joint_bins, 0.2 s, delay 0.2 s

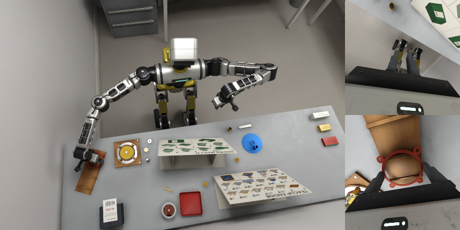R joints 87 66 -95 45 94 -83 2, 452 -606 31, 0 0 -100, -39 -92 0, 103. L joints 126 59 -95 130 122 -98 88, 290 200 223, -1 0 -100, 26 -97 0, 22. Torso joints 347. Base. Camera 724 -168 1329, -36 7 -93, 16 99 2

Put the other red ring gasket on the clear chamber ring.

137 135 134 168 124 115 145 227 128 128 128 128 128 128 128 52 128 128 128 128
